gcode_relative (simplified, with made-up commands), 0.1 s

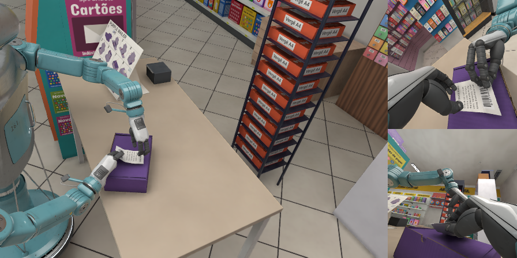R 515 -101 109, 31 87 -37, 56 15 81, 0, tips 15 41 124, 21 51 125, 4 53 125. L 590 -75 121, -6 10 -99, -52 85 11, 30, tips 15 -25 125, 21 -69 126, 4 -69 126. Base. Camera 632 -857 897, 16 75 -64, 99 -10 13

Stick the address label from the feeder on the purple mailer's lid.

T2 G91 G1 X-2.0 Y0.0 Z-6.9 A0.1 B0.3 C0.0 S29.4
